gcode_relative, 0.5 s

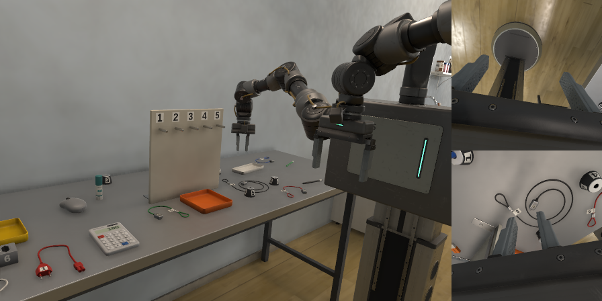R -86 -755 160, 12 16 -98, -79 61 0, 31. L 315 -38 305, 0 0 -100, 0 -100 0, 110. Base. Camera 1010 326 503, -66 -72 -23, -75 66 7

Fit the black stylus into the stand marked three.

T1 G91 G1 X-2.0 Y0.1 Z0.0
T2 G91 G1 X0.3 Y-1.1 Z0.1
M100 (base) 33.1 -3.3 -11.9
